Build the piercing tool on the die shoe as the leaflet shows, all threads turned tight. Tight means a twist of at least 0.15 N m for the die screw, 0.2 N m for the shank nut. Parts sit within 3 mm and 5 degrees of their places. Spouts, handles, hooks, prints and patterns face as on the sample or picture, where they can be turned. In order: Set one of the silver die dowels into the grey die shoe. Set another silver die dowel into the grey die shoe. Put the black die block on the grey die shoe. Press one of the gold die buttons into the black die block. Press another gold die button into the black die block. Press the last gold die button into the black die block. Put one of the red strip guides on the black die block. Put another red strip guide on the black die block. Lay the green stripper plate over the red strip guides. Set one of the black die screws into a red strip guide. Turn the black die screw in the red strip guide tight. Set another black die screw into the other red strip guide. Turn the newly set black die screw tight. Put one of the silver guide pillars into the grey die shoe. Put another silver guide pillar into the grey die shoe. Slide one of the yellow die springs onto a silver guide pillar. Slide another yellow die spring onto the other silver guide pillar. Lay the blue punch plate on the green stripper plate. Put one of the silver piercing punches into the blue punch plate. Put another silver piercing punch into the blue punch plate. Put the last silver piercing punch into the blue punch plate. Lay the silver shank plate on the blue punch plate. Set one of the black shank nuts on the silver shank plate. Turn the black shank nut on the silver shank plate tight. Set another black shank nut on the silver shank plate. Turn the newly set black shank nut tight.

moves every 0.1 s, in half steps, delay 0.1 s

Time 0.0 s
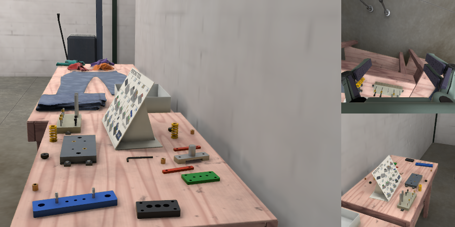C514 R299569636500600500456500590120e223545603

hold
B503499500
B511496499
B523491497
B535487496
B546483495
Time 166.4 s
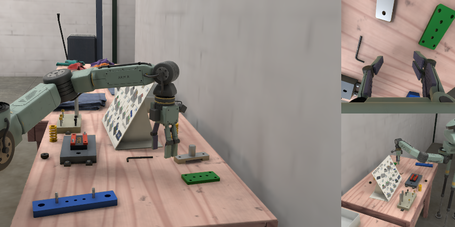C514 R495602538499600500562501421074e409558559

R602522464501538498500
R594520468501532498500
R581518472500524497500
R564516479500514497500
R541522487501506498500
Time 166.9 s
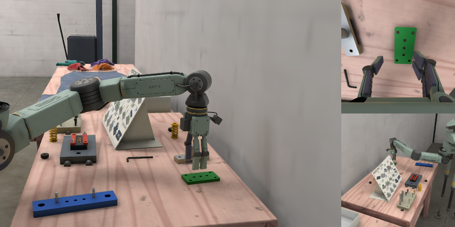C514 R521608528499600500534500406074e433562549

R525526493501502498500
R508524499e503506500
R503516500
R499508502
R500506500
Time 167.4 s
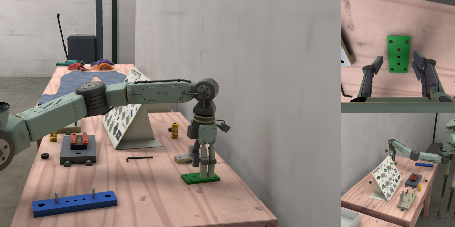C514 R525613527500600500533500405074e438565546

hold
hold
hold
R501508498
R500518497
R500522497
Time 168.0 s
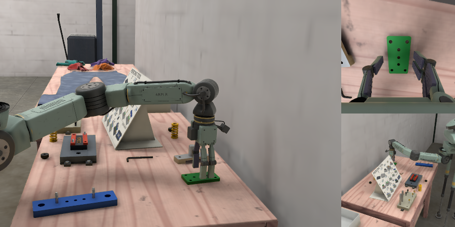C514 R525614527500600500533500406074e438565546

R500520500
R500512500
hold
hold
R500498500500500500479
hold
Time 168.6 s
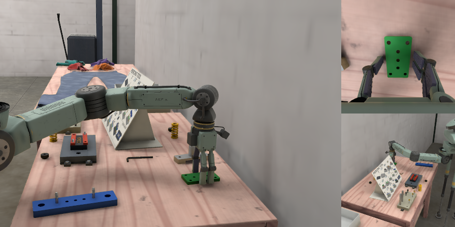C514 R525618526500600500533500406074e438568546

R500500500
hold
hold
hold
hold
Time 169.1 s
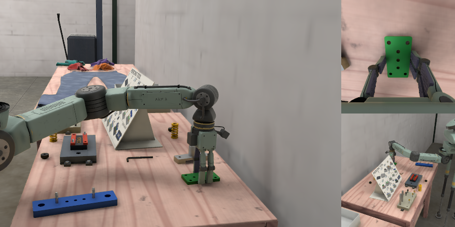C514 R525618526500600500533500406058e438568546

R500500500500500500493
R500498500500500500504
R500490500
R497482500
R489474505500494500500
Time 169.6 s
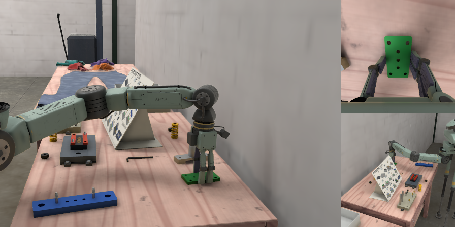C514 R525617526500600500533500406058e438568546

R477472511500486500500
R459472520500478500500e461480524
R440476529500470500500e441478534
R421476539500464500500e424478541
R410478544500462500500e414482542
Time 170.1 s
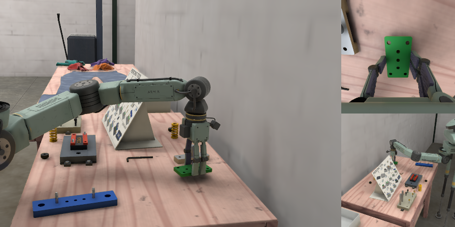C514 R517612530500600500546500411058e430564551

R406474546499462502500e406484539
R403472546499460502500e405484533
R403468546499460502500e405482526
R403468546499462502500e402482521
R403466546499462502500e402482514
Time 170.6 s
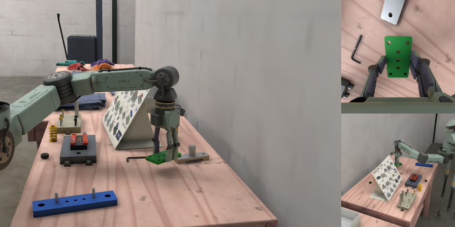C514 R494606542500600500574500433058e406559561

R403468546500462500500e404482508
R404470545502462501500e403484502
R403470546499462502500e402484496
R403472546499460502500e404484490
R402476548499460502500e406490487
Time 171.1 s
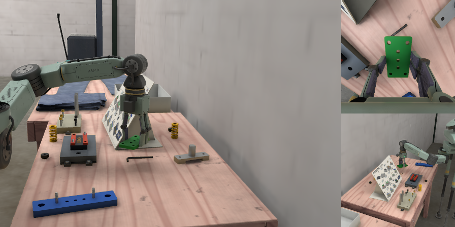C514 R469598554500600500592500461058e380555563

R403480546499462502500e407494483
R403484546500462500500e407496478
R403488546502460501500e411496473
R403492546500462500500e415502471
R406496546499466502500e422504469
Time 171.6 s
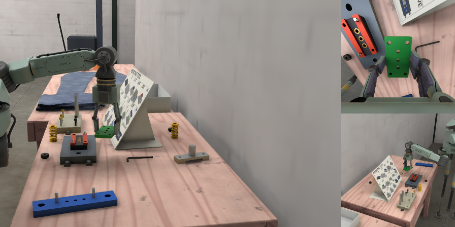C514 R443594566500600500600500496058e356554558

R408498543499468502500e429506469
R422498538500478503500e441506473
R438500529502488501500e455508478
R459512520e469512485
R476520513500498500500e480516493
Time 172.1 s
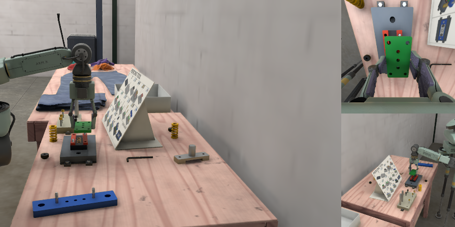C514 R422594576500600500598500519058e339556551

R491520506e491510499
R497514500e496506499
R498508499e498502499
R500502500
hold
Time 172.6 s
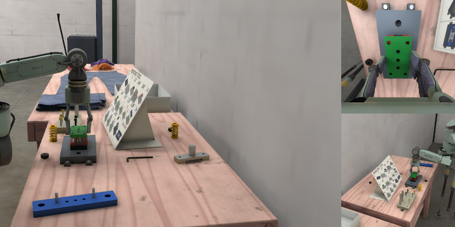C514 R419599578500600500598500520058e336559550

hold
R500498500
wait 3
R500498497
R500502497
R498506499
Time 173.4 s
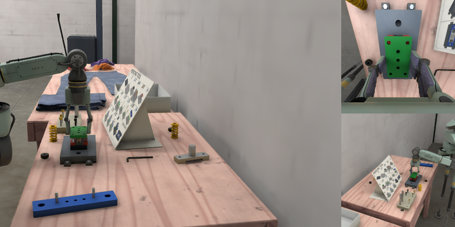C514 R419600578500600500598500520058e336559550

R500508500
R500508500
R501506498
R500506500
R500510500
R500514500
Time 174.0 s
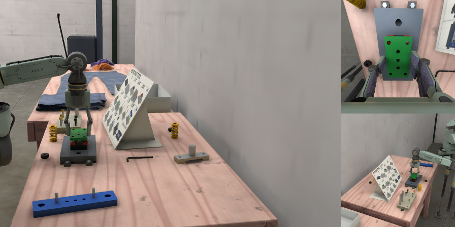C514 R419602578500600500598500520058e335561550

R500518500
R500498500
hold
hold
hold
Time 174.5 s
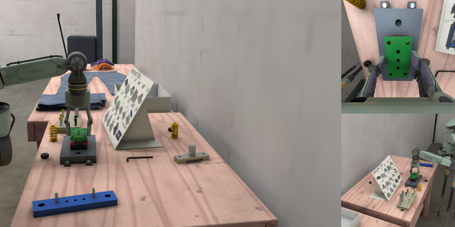C514 R419602578500600500598500520058e335561550

hold
hold
R501492498
R501486498
R500482500
R498484499
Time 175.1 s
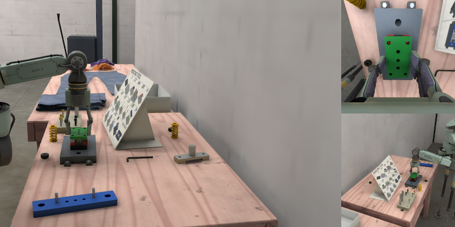C514 R419601578500600500598500520058e335561550

hold
R500494500
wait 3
R499500502
R499504502
R499508502
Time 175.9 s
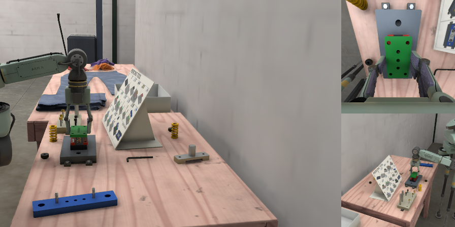C514 R419599578500600500598500520058e336560550

R500508500
R500508500
R500506500500502500500
R500506500
R500508500e498500499
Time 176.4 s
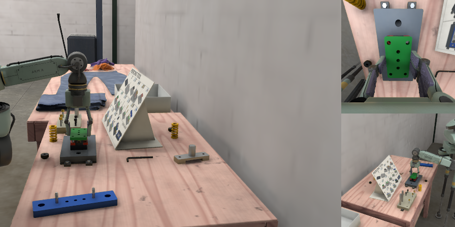C514 R419602578500600500598500520058e335562550

R498510499e497500498
R498512499e497506500
R498514499e499506502
R500514500e499506502
R500514500e502504501
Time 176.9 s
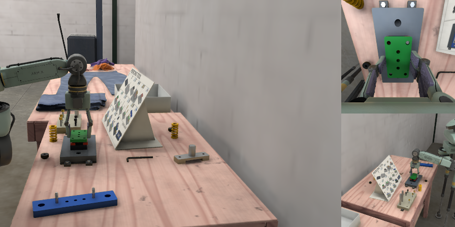C514 R419604578500600500598500519058e335562550

R500514500e502504501
R498516499
R500498500500500500500
hold
hold
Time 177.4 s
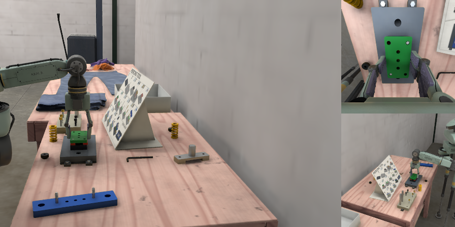C514 R419605578501600501598499519058e335563550

hold
R500498500499500502500
hold
R500502500499500502510
hold
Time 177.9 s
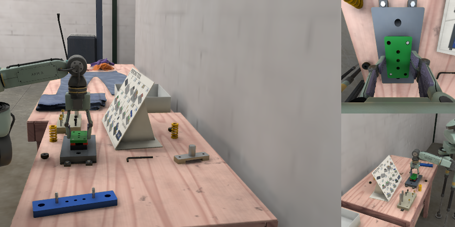C514 R419605578500600500598500519058e335563550

hold
hold
R500498497
R500492497
R500482500500500500460
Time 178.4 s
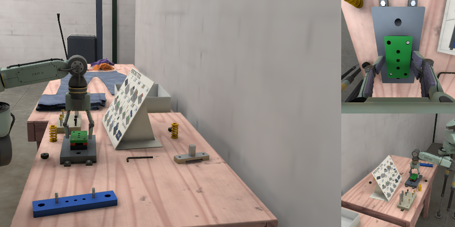C514 R419604578500600500598500519068e335563550

R499464502500500500460e503462490
R500450500500500500460e503442482
R500440500500500500460e507444483
R501442498e509464491
R505452493e508478496
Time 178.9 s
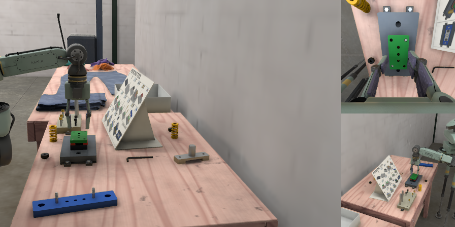C514 R419593578500600500598500519045e336553548

R508468486e507484497
R506486485e504490498
R504498491
R502502494
hold
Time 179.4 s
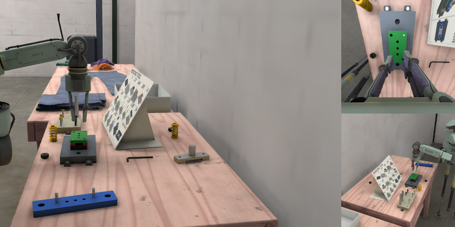C514 R420588575500600500598500519025e337549547

R500500500
hold
hold
B501503500
B503509500
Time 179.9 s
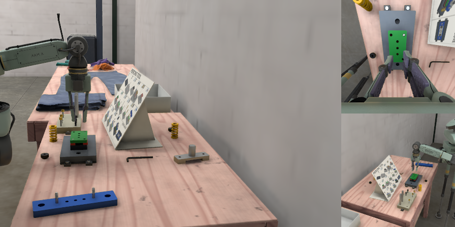C514 R420588575500600500598500519025e337549547

B505516500
B507521500
B508526500
B510531500
B511535500
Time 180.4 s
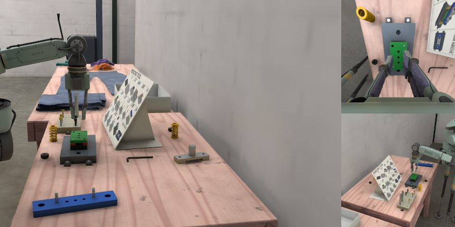C514 R417588585500600500598500519025e335549556

B513539500
B513542500
B513543500
B514544500
B514544500
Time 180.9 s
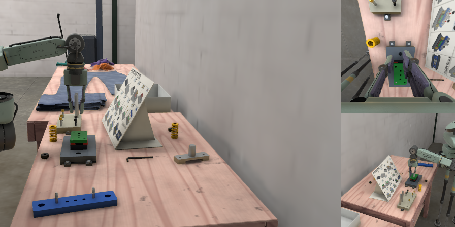C514 R411588603500600500598500519025e329549576

B514543500
B513541500
B512538500
B511535500
B510532500
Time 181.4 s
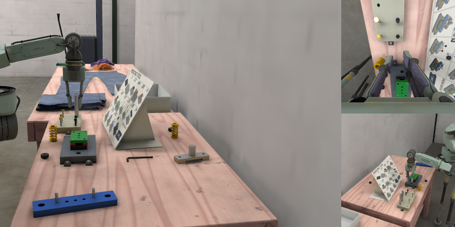C514 R404588626500600500598500519025e322549598

B509527500
B507521500
B505515500
B503510500
hold
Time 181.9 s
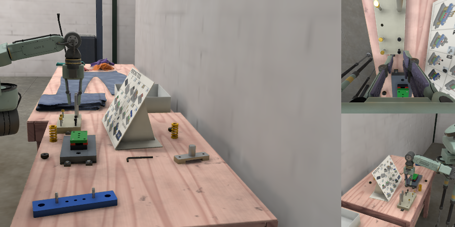C514 R400588639500600500598500519025e318549611

hold
hold
hold
hold
R500498500500496500500
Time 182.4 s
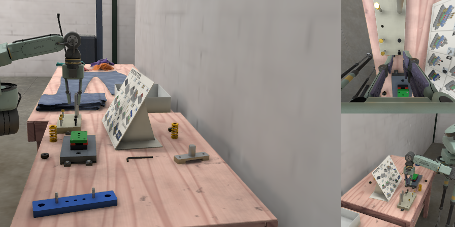C514 R400588640500600500598500519025e318549612

R501498498500490500500
R502498497500482500500
R502500497500474500500
R503500495500468500500e499484492
R503500495500464500500
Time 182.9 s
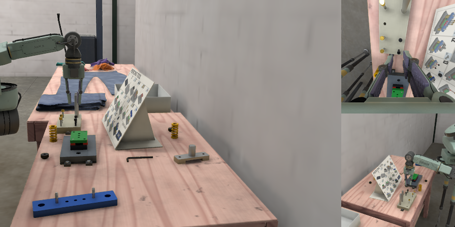C514 R401587639500600500594500533025e318548612

R505506493500464500500e500500500
R505514493500464500500e499520509
R503530495500468500500
R502542497500472500500
R501548496500482500500
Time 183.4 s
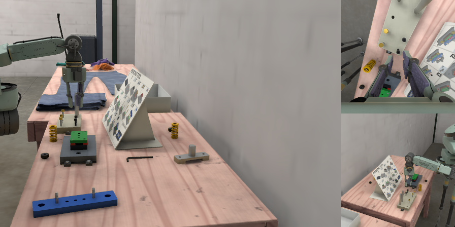C514 R402592638500600500580500560025e317549612

R501548498500488500500
R500536500
R500520500
R500508500
R500504500
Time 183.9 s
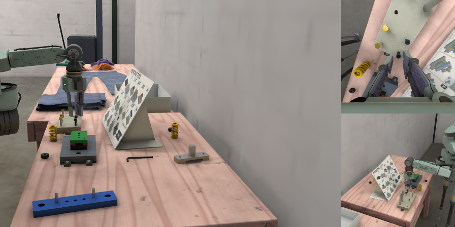C514 R402600638500600500575500566025e316553613

R500502500
hold
hold
R499508502e497498498
R499516502e496502499
R499520502e497506500
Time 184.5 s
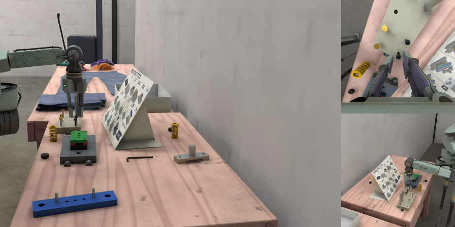C514 R402602638500600500575500566025e316553613

R500520500
R500514500
hold
hold
R500498500500500500484
hold
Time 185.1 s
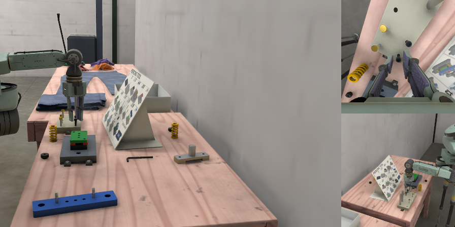C514 R401605638500600500575500566025e315555613

hold
hold
hold
R500502500500500500497
hold
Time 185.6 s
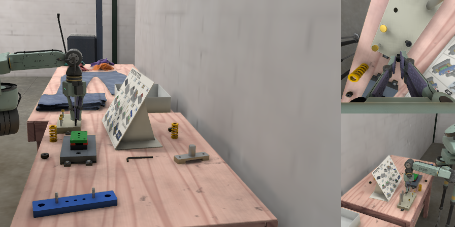C514 R401605638500600500575500566010e315555613

hold
R500500500
R500494500
R500482500
R500464500
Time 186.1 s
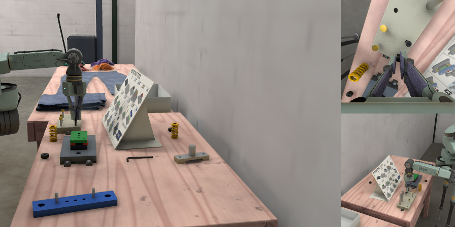C514 R401604638500600500575500566009e315555613

R501450498500498500500e505476493
R503450490500492500500e504470491
R505458479500486500500e504470488
R508468461500476500500e500470486
R512474445500468500500e500484493
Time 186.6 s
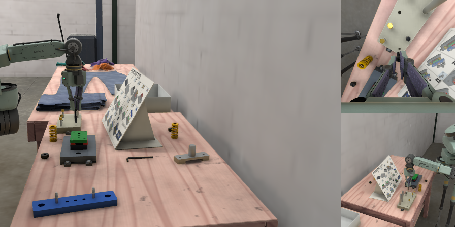C514 R402594636500600500572500570009e317549611

R514476429500464500500e501492498
R516476418498464499500e507502505
R518472410497462500500e514500508
R519472408497462500500e521504515
R521476409499464502500e528502520
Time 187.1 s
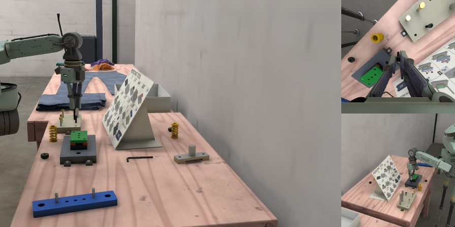C514 R406586615500600500543500590009e318546611

R521482409500464500500e532498518
R519488411498462499500e534496517
R516492418498462499500e532488510
R512498435497464500500e527490510
R510504451497470500500e525496510
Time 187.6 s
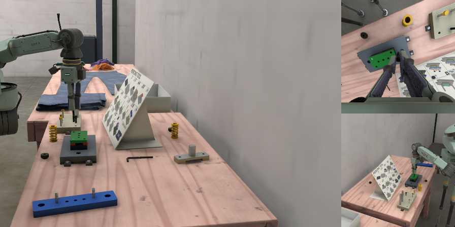C514 R410582594500600501515499599009e325545614

R509514467498478499500e516502509
R506524482498488499500
R501522491
R501516498500498500500
R500510500
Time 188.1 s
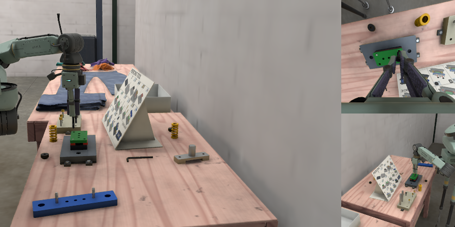C514 R412587586500600500498500600009e329545616

R500506500
hold
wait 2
R499502502
R500508503
R500510503
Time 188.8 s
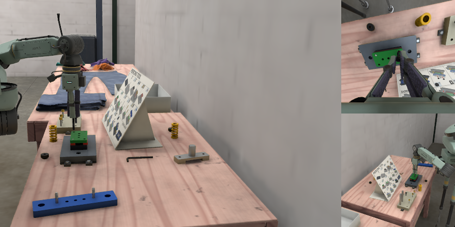C514 R412588587500600500498500600009e329545616

R500512503
R499512502
R500512500
R500510500
R500510500
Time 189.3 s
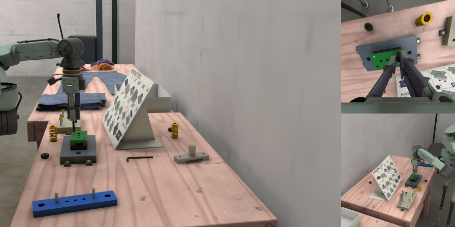C514 R412591587500600500497500600009e328547617

R500512500
R500512500
R500512500
R500510500
R500510500
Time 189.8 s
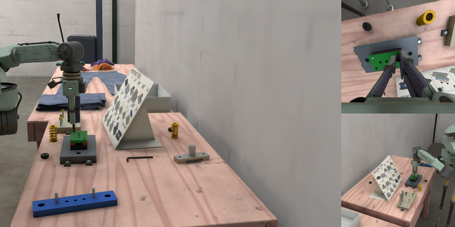C514 R412594587500600500498500600009e328548617

R500510500
R500512500
R500512500e498500499
R501512498e496500499
R498510499e497500498
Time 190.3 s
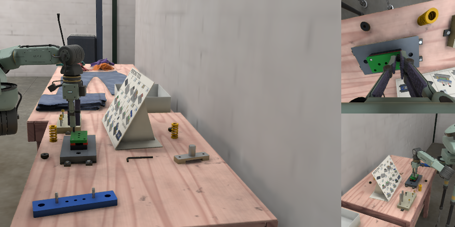C514 R412597587500600500498500600009e328549618

R498510499
R500512500
R500512500
R500512500
R500510500500500500500
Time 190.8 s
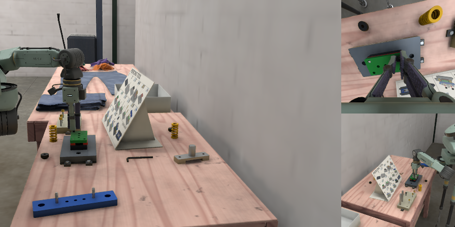C514 R412600587500600500498500600009e328550618

R500512500
R500500500
hold
hold
hold
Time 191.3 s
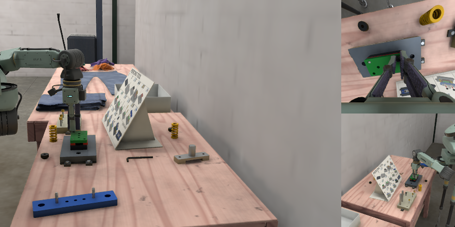C514 R412600587500600500498500600009e328550618

hold
hold
R500502500500512500500
R500502500500530500500
R500502500500562500500e514540522
R500504500500588500500e517546524
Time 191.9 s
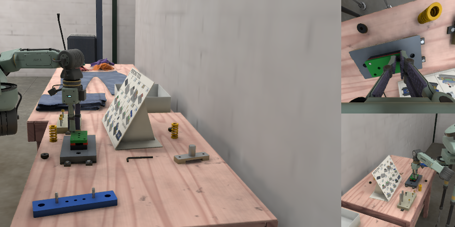C514 R412600587500600500507500600009e329552619

R499504502500604500500e511532515
R499504502500606500500e502506501
R500504500500608500500e502506501
R500504500500606500500e503508502
R500504500500606500500e500502500
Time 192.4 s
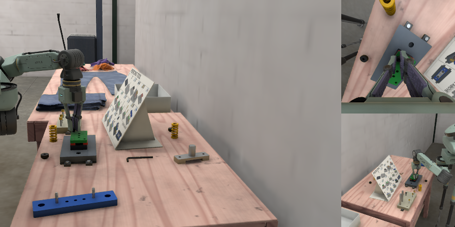C514 R412600587500600500580500560009e331558622

R500504500500606500500e495494497
R502504501500608500500e502504501
R502504501500606500500e502504501
R502504501500608500500e500500500
R502504501500608500500e503504502
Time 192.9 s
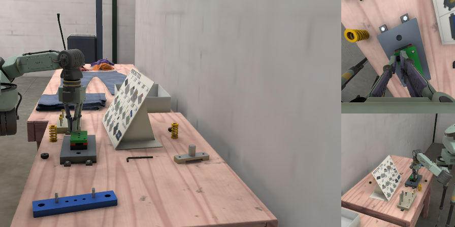C514 R412600587500600500596500471009e331559622

R502504501500608500500e503504502
R502504501500606500500e500500500
R502504501500610500500e503506502
R500504500500606500500e515532513
R500504500500592500500
